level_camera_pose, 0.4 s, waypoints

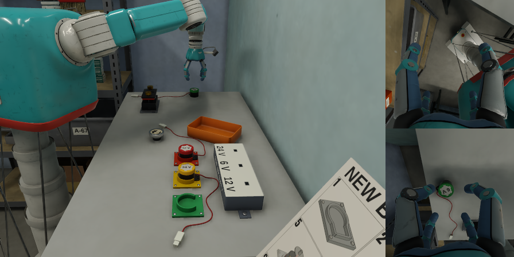R 13 343 1240, -1 100 0, -69 -1 -72, 74, tips 0 -44 123, 44 0 123, 0 43 123, -43 0 123. L -511 187 1097, 0 100 0, 94 0 -35, 126, tips 0 73 123, 73 0 123, 0 -73 123, -73 0 123. Base. Camera 441, 0 44 90, 100 -1 0
R503586560499600500431499428074t500500500i500500500m500500500r500500500 L372547524500600500594500465126t500500500i500500500m500500500r500500500 B500500500

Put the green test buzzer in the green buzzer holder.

R504588561500600500430500428074m500501500
